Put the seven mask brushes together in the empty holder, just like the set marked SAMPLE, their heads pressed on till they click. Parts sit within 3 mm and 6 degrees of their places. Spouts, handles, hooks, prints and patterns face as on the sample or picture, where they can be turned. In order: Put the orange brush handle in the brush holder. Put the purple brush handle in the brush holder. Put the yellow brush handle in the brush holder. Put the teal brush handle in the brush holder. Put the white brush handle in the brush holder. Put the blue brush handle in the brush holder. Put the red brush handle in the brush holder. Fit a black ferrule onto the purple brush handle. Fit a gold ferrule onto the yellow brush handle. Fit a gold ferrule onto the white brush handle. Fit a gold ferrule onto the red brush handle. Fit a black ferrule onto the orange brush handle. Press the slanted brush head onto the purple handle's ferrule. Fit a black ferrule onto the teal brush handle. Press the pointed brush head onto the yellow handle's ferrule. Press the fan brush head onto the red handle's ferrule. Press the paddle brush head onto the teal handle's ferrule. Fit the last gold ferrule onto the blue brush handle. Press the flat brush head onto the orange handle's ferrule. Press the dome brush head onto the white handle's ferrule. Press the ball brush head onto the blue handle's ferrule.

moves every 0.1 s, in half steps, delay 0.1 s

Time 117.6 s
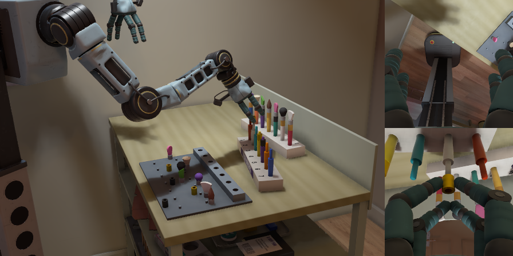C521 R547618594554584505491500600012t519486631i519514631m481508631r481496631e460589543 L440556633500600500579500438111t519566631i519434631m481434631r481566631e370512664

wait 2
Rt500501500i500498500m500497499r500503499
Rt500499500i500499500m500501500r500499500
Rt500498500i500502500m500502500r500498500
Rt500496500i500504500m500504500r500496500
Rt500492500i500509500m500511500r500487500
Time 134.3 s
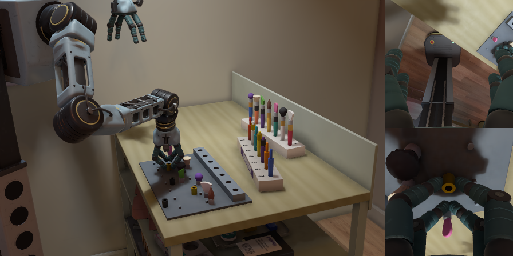C521 R475644568499597524400500495011t519487630i519514631m481506631r481495631e429582494 L440556633500600500579500438111t519566631i519434631m481434631r481566631e371512664

R522426514500508500500
R552434532500518500500
R582446549500528500500
R603458561500536500500e585530573
R614462566500540500500e588528585
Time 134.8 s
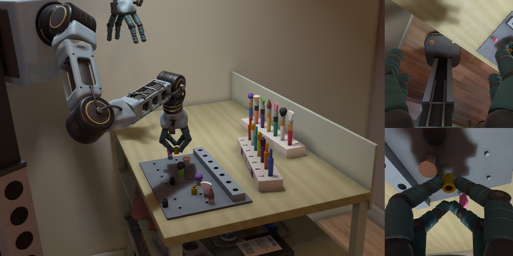C521 R484632573502597524400500505011t519487630i519514631m481506631r481495631e435584497 L440556633500600500579500438111t519566631i519434631m481434631r481566631e371512664

R616462568500542500500e587520591
R616462568500544498500e587512593
R616460568502544498500e583502595
R616462566502544498500e579494598
R616462566502542498500e576486602
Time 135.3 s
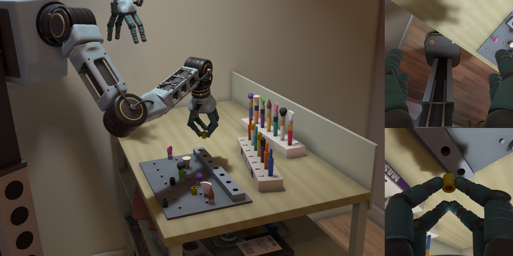C521 R507626587508597523406500534011t519487630i519514631m481506631r481495631e453588515 L440556633500600500579500438111t519566631i519434631m481434631r481566631e370512664

R616462566500542498500e572478607
R616462568500542498500
R616462566500542496500
R614464564500542496500
R605466561500540496500
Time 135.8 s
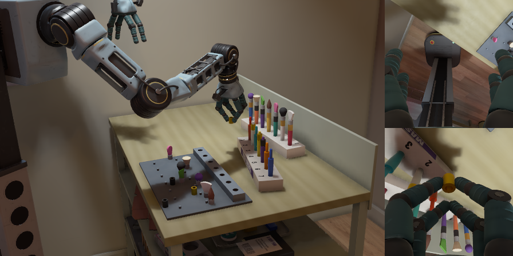C521 R531619600514597519419500559011t519487630i519514631m481506631r481495631e467583536 L440556634500600500579500438111t519566631i519434631m481434631r481566631e370512664

R586480551502532496500
R562492535502524498500
R535502522
hold
hold
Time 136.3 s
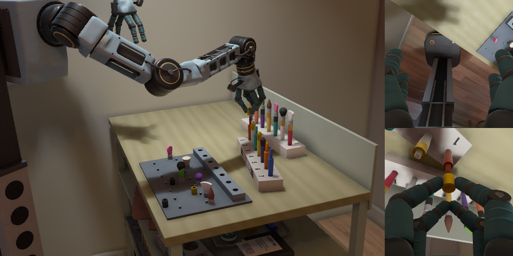C521 R546616608517597517432500573011t519487630i519514631m481506631r481495631e475573552 L440556634500600500579500438111t519566631i519434631m481434631r481566631e370512664

hold
R496498500500500498500
hold
hold
R498502500
R500504500
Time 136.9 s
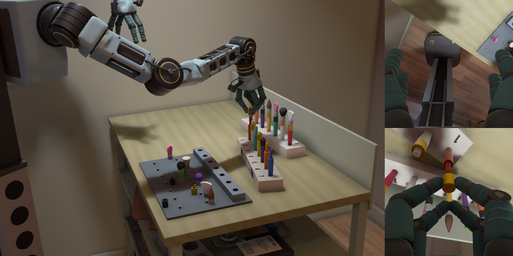C521 R547616608518597516432500573011t519487630i519514631m481506631r481495631e475573553 L440556633500600500579500438111t519566631i519434631m481434631r481566631e370512664

R500506500
R498506500
R496506500
R496506498
R496508498
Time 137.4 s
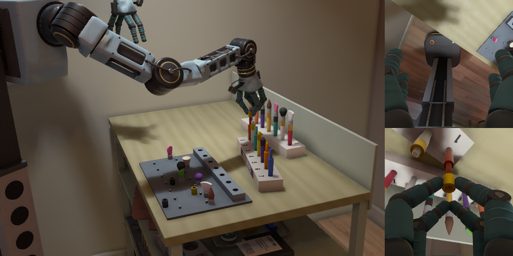C521 R547618609518597516432500573011t519487630i519514631m481506631r481495631e475573554 L440556633500600500579500438111t519566631i519434631m481434631r481566631e370512664

R496508498
R496506500
R498506500
hold
R498504498
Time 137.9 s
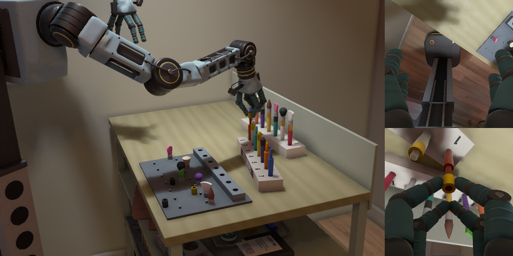C521 R547619609518597516432500573011t519487630i519513631m481506631r481495631e475573554 L440556633500600500579500438111t519566631i519434631m481434631r481566631e370512664

hold
hold
hold
Rt500515494i500477488m500477486r500524485
Rt500525486i500463475m500463471r500538470
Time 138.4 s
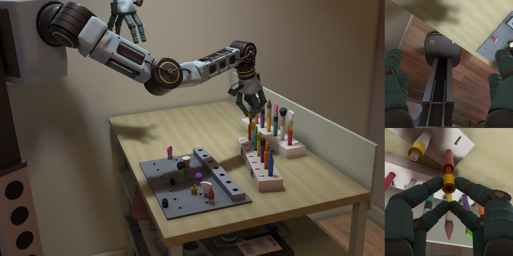C521 R547620608518597516432500573010t519487630i519513631m481506631r481495631e475573554 L440556633500600500579500438111t519566631i519434631m481434631r481566631e370512664

R498502500t499532479i500456463m500457458r500544457
R498504500i500456463
R498506500t500530480i500455462m500457458
R498508498t500529481
R498510498
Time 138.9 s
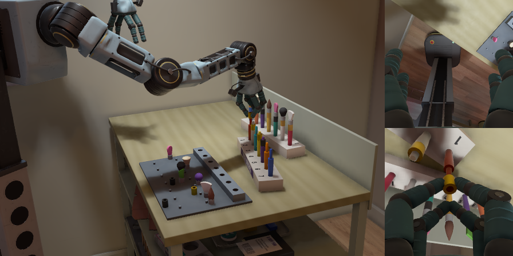C521 R547620608518597516432500573008t518489629i519513630m481505631r481496631e475573554 L440556633500600500579500438111t519566631i519434631m481434631r481566631e370512664

R498512498
R498512498
R498516498
R498520500
R498524500
